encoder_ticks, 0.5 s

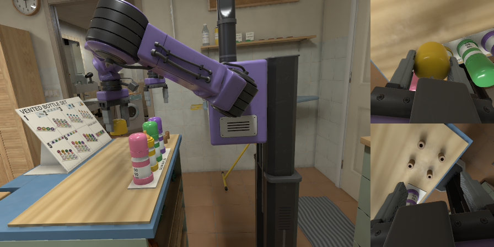R joints 146 72 55 125 73 119 -125, 381 -281 211, 0 0 -100, -72 -69 0, 94. L joints 125 36 70 109 -33 -100 68, 442 97 186, 1 0 -100, -48 -87 0, 57. Torso joints 730. Base. Camera 137 784 344, 10 -97 -23, -99 -8 -8
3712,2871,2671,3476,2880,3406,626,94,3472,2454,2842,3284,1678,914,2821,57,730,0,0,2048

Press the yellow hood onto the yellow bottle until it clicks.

3710,2870,2671,3474,2880,3404,627,94,3553,2477,2861,3447,1729,943,2926,47,730,0,0,2048
